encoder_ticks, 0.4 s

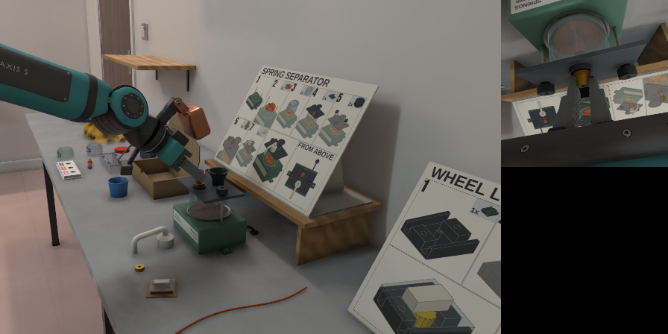R joints -15 -9 121 -22 23 29, 684 134 157, 73 4 -68, -6 100 0, 13. Camera 371 -646 463, 47 82 -32, 88 -48 5
1876,1943,3427,1792,2309,2378,13

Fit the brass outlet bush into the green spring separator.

1876,1946,3434,1782,2300,2388,0
